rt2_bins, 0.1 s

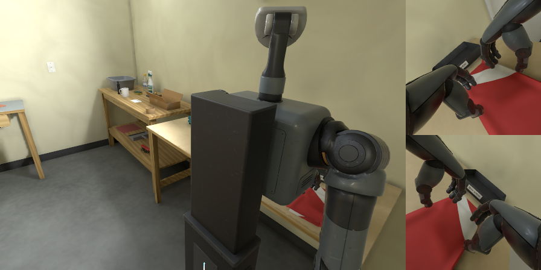R 429 -147 852, 1 10 -99, 97 25 3, 49, tips 17 14 123, 27 79 124, 6 80 124, -16 80 121. L 431 -36 851, 2 -10 -100, -96 27 -5, 50, tips 17 -14 124, 27 -80 124, 6 -80 125, -16 -80 121. Base. Camera -461 -309 1448, 61 69 -40, 76 -65 2

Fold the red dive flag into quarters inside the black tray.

0 128 128 126 128 128 128 125 128 128 128 128 128 128 128 128 128 128 128 128 128 128 126 128 128 128 122 128 128 128 128 128 128 128 128 128 128 128 128 128 128 128
